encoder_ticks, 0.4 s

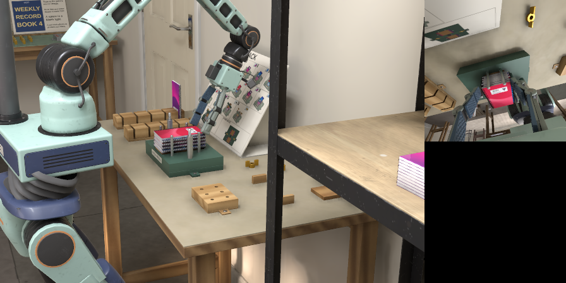R joints -9 46 1 86 8 76 13, 453 113 107, -48 7 -87, -13 -99 0, 81. Torso joints 362. Camera -421 -1491 662, 47 82 -32, 87 -49 0
1948,2572,2062,3028,2138,2909,2201,81,362

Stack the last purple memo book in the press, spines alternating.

1948,2571,2062,3025,2137,2915,2201,95,362
